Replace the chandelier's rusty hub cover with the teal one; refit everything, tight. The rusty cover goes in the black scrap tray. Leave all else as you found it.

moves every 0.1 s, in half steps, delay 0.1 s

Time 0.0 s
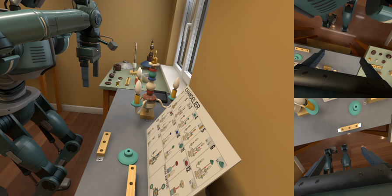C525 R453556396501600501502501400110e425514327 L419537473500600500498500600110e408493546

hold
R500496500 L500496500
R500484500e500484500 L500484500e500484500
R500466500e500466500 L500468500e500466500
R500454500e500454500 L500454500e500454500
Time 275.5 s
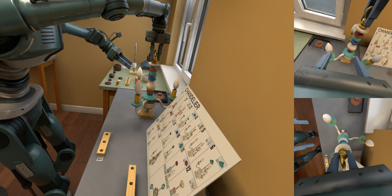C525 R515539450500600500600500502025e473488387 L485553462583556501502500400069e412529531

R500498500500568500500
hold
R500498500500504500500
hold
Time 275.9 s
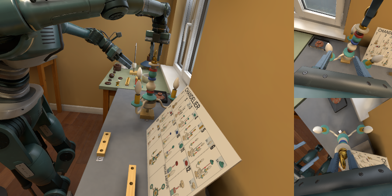C525 R515539450500600500596500472025e473488387 L485553462583556501502500400069e412529531

R500498500500500500521
hold
R500500500
hold
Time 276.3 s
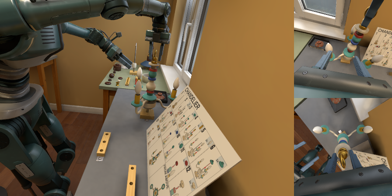C525 R515538450500600500596500472046e473488387 L485553462583556501502500400069e412529531

R500502500500492500500
R500500500500454500500
R500500500500412500500
R500500500501392502500
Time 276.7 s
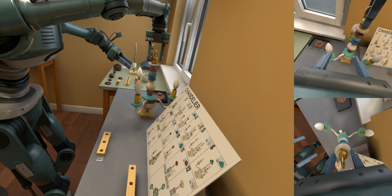C525 R515538450500600500600500504046e473488387 L485553462583556501502500400069e412529531

R500500500501388502500
R500500500500386500500
R500500500500386500500
R500500500500386500500
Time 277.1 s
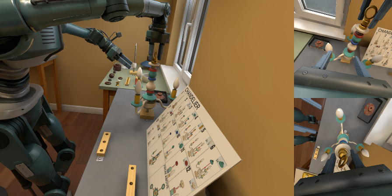C525 R515538450500600500564500576046e474490387 L485553462583556501502500400069e412529531

R500500500500386500500
R500500500500386500500
R500500500501388502500
R500500500501388502500
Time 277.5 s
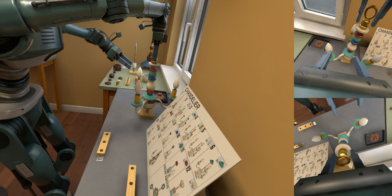C525 R515538450500600500487500599046e474491387 L485553462583556501502500400069e412529531

R502500499500386500500
R500500500500386500500
R500500500500388500500
R500502500500388500500
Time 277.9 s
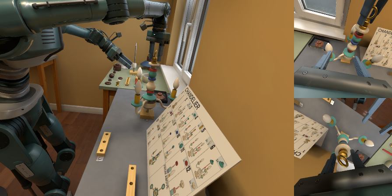C525 R515538450500600500418500558046e474492387 L485553462583556501502500400069e412529531

R500500500500386503500
R500500500500386503500
R501500502500388500500
R500500500500386500500
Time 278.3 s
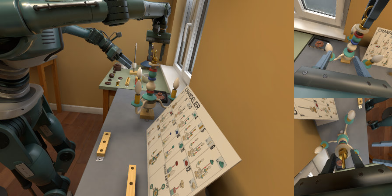C525 R515539450500600500402500479046e474493387 L485553462583556501502500400069e412529531

R500500500501386502500
R500500500501386502500
R500500500501388502500
R500500500500388500500
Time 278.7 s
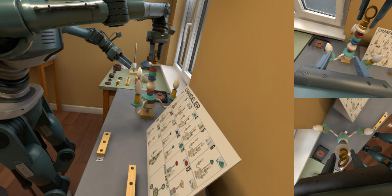C525 R515538450500600500450500414046e475494387 L485553462583556501502500400069e412529531

R500500500500388500500
R500500500500386500500
R500500500501386502500
R500500500500388503500
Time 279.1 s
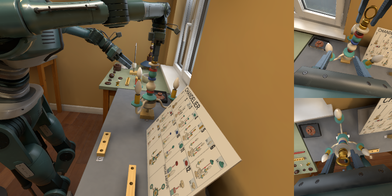C525 R515538450500600500530500405046e475494387 L485553462583556501502500400069e412529531

R500500500500394500500
R500500500500432500500
R500500500500474500500
hold
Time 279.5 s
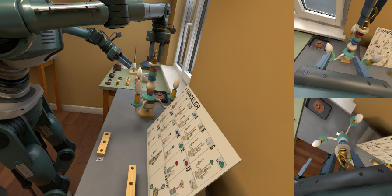C525 R515538450500600500573500431046e475495387 L485553462583556501502500400069e412529531

hold
R500500500500502500460
R500500500500500500460
R500500500500500500460
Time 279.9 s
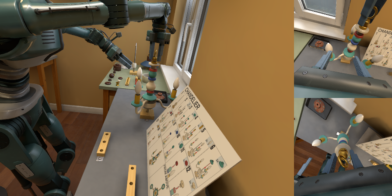C525 R515539450500600500572500431032e475495387 L485553462583556501502500400069e412529531

hold
hold
hold
R500500500500508500500
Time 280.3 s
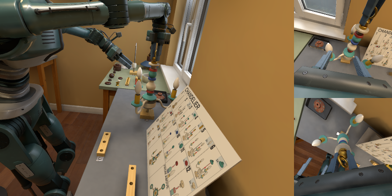C525 R515539450500600500572500431024e475495387 L485553462583556501502500400069e412529531

R500500500500546500500
R500500500500588500500
R500500500499610498500e496490498
R500500500499612498500
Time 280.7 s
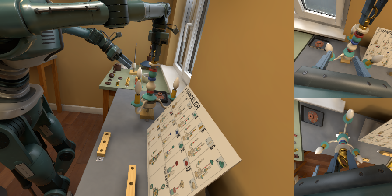C525 R515539450500600500517500402024e475494387 L485553462583556501502500400069e412529531

R500500500499612498500
R500500500500614500500
R500500500500614500500
R500500500499614498500
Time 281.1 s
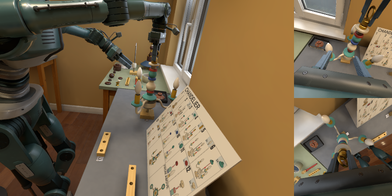C525 R515539450500600500448500415024e475493387 L485553462583556501502500400069e412529531

R500500500499612498500
R500500500499612498500
R501500502500614500500
R501500502500614500500
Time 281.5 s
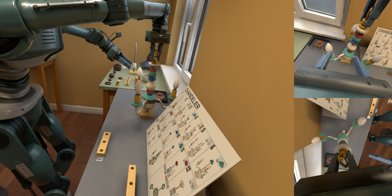C525 R515539450500600500402500480024e474493387 L485553462583556501502500400069e412529531

R501500502500614497500
R501500502499614498500
R500500500499614498500
R500500500499614498500
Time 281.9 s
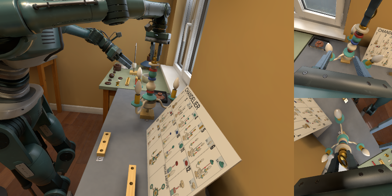C525 R515539450500600500426500567023e474492387 L485553462583556501502500400069e412529531

R500500500499614498500
R500500500499612498500
R500500500499612498500
R500500500499614498500
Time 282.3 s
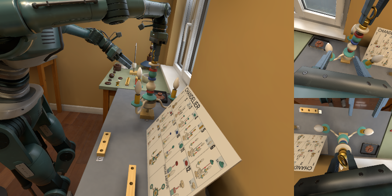C525 R515539450500600500489500599023e474491387 L485553462583556501502500400069e412529531

R500500500499614498500e495488504
R500500500499614498500
R500500500499614498500
R500500500499614498500
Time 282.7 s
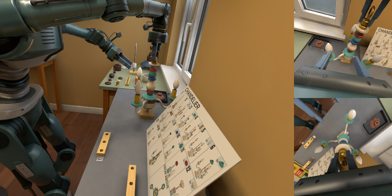C525 R515539450500600500566500575023e473489387 L485553462583556501502500400069e412530531

R500500500499612498500
R501500502500612500500
R501500502500614500500
R501500502499606498500
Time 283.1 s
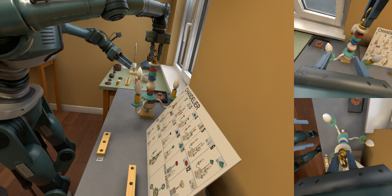C525 R515539450500600500600500503023e473489387 L485553462583556501502500400069e412530531

R501500502499568498500
R501500502500526500500
hold
hold
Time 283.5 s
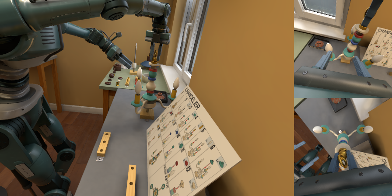C525 R515539450500600500596500472023e473488387 L485553462583556501502500400069e412530531

R501500502500496500523
R501500502500484500500
R500500500500448500500
R500500500500410500500
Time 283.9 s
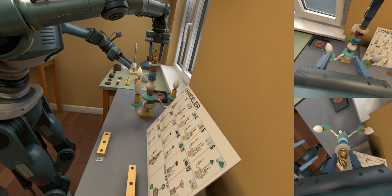C525 R515539450500600500599500489046e473488388 L485553462583556501502500400069e412530531

R500500500500392500500
R500502500500388500500
R500500500501388502500
R500500500501388502500
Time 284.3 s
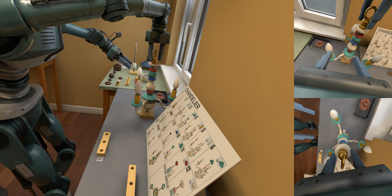C525 R515539450500600500577500564046e473490387 L485553462583556501502500400069e412530531

R500500500500388500500
R500500500500388500500
R500500500500386500500
R500500500500386500500
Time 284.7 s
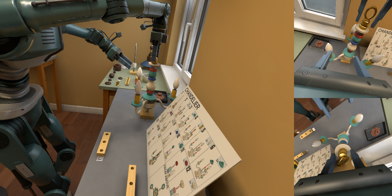C525 R515539450500600500505500600046e474491387 L485553462583556501502500400069e412530531

R500500500500388500500
R500500500501390502500
R500500500501388502500
R502500499500388500500
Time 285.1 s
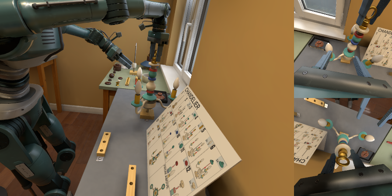C525 R515539450500600500431500572046e474492387 L485553462583556501502500400069e412530531

R502500499500388500500
R500500500500388500500
R498500501500388500500
R500500500500388500500
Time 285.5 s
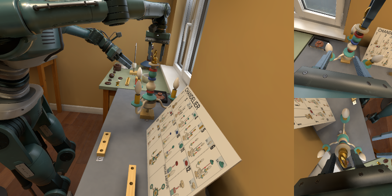C525 R515539450500600500400500498046e475493386 L485553462583556501502500400069e412530531

R500500500500386503500
R500500500500386503500
R500500500500388500500
R500500500500388500500
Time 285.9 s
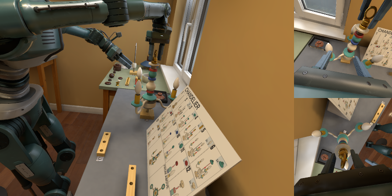C525 R515539450500600500433500425046e475494387 L485553462583556501502500400069e412530531

R500500500501388502500
R500502500501388502500
R500500500500388500500
R500500500500388500500
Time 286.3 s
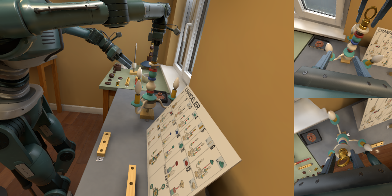C525 R515539450500600500509500400046e475495387 L485553462583556501502500400069e412530531

R500500500500386500500
R500500500498394501500
R500500500498434501500
R500500500500476500500
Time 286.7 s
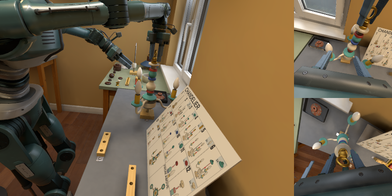C525 R515539450500600500572500430046e475495387 L485553462583556501502500400069e412530531

R500500500
hold
R500500500500500500460
R500500500500500500460
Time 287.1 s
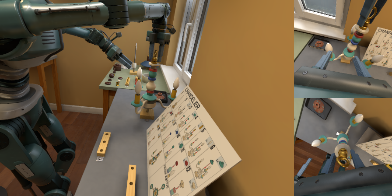C525 R515539450500600500572500431046e475495387 L485553462583556501502500400069e412530531

R500500500500500500460
R500500500500500500462
hold
hold
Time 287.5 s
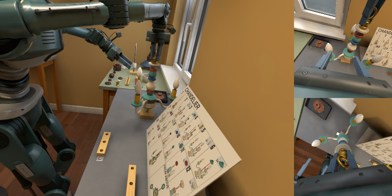C525 R515539450500600500572500431025e475495387 L485553462583556501502500400069e412530531

R500500500500508500500
R500500500500546500500
R500500500500588500500
R500500500500608500500e497490500
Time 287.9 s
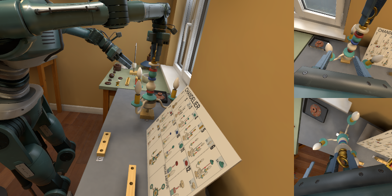C525 R515539450500600500546500411025e475495387 L485553462583556501502500400069e412530531

R500500500500612500500
R500500500499612498500
R500500500499614498500
R500500500499614498500
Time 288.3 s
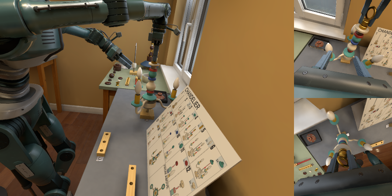C525 R515539450499600500466500406025e475494387 L485553462583556501502500400069e412529531

R500500500499612498500
R500500500499612498500
R500500500499614498500
R501500502499614498500
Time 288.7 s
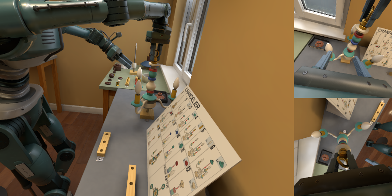C525 R515539450499600501408500461025e475493386 L485553462583556501502500400069e412529531

R501500502498614497500
R501500502496612498500
R501500502497612500500
R501500502499614498500
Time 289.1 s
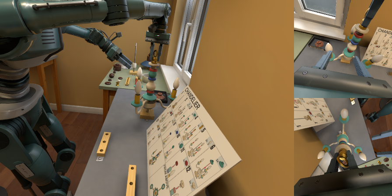C525 R515539450499600500409499541025e474492387 L485553462583556501502500400069e412529531

R501500502498614497500
R501500502498614497500
R501500502498614497500
R501500502497612500500
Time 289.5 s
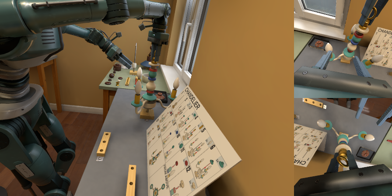C525 R514539450500600501469499595025e474492386 L485553462583556501502500400069e412529531

R503500500497612500500
R503500500496612498500
R503500500496614498500
R503500500497614500500e493488508
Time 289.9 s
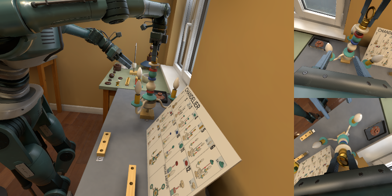C525 R515539450500600501549499587025e474491386 L485553462583556501502500400069e412529531

R502500499497612500500
R502500499497614500500
R502500499497614500500
R502500499497614500500
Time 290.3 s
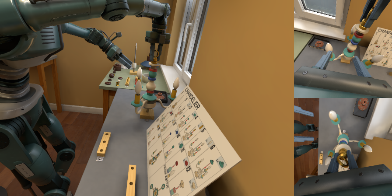C525 R515539450500600501597499523025e474489386 L485553462583556501502500400069e412529531

R502500499497606500500
R502500499498566501500
R500500500498526501500
hold
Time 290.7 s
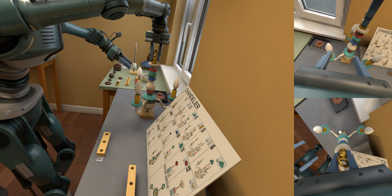C525 R515539450500600501596500473025e473488387 L485553462583556501502500400069e412529531

hold
R500500500498494501521
R500500500498484501500
R500500500498450501500
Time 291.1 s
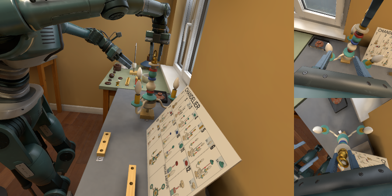C525 R515539450500600500597500477039e473488387 L485553462583556501502500400069e412529531

R499500498498412501500
R499500498500394500500
R500500500501392502500
R500500500501390502500
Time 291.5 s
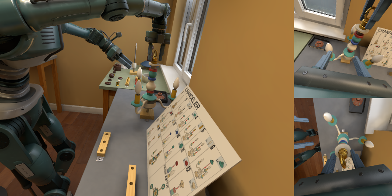C525 R515539450500600500589500546046e473489387 L485553462583556501502500400069e412529531

R500500500500390500500
R500500500500390500500
R500500500500390500500
R500500500501390502500
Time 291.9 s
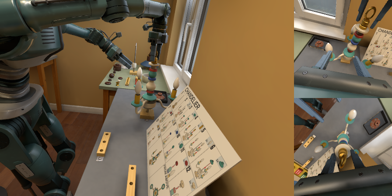C525 R515539450500600500519500598046e474490387 L485553462583556501502500400069e412529531

R500500500500390500500
R500500500500390500500
R500500500500388500500
R500500500501390502500
